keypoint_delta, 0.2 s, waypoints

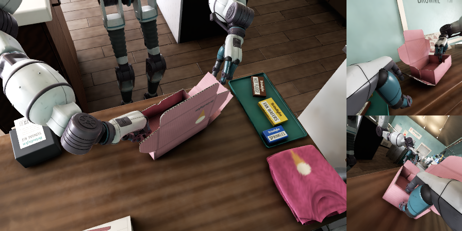R -74 794 430, 25 97 6, 79 -24 56, 0, tips 25 47 152, 30 70 155, 9 57 77. L 203 763 670, -33 85 -41, -14 39 91, 35, tips 21 -19 153, 21 -96 154, 8 -54 93. Base. Camera 835, 4 84 55, 100 -4 0

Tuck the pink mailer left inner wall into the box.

R501515500497501503497501503t499522491i499475489m500499502 L484478486508506510504504501t500501500i500500501m500500500 B500500500
